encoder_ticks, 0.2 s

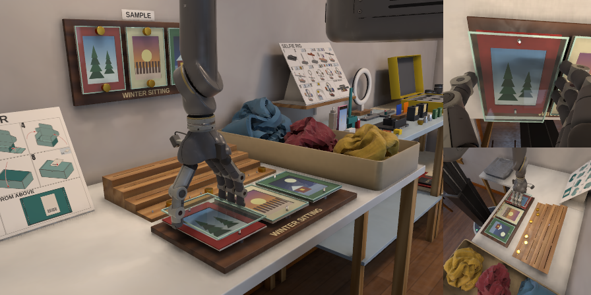R joints 3 62 7 119 84 -8 26, 447 22 67, -1 -1 -100, -27 -96 2, 136, tips 0 -81 176, 30 78 178, 0 78 178, -30 78 179. Torso joints 986. Camera 16 666 401, 50 -83 -25, -86 -51 -3
2083,2758,2124,3405,3004,1959,2343,136,0,-81,176,30,78,178,0,78,178,-30,78,179,986

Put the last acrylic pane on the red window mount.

2076,2770,2124,3392,3073,1946,2287,121,0,-73,178,30,74,179,0,74,179,-30,75,180,986
